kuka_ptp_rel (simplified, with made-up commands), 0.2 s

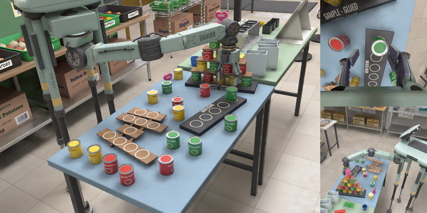R joints -28 99 -93 55 -81 93 -27, 605 549 121, 0 0 -100, 94 34 0, 76. Torso joints 607. Base. Camera 1637 -418 769, -76 43 -48, 53 84 -8

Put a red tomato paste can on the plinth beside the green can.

PTP_REL {A1 2.14, A2 0.99, A3 1.12, A4 6.40, A5 0.48, A6 0.23, A7 -3.29}
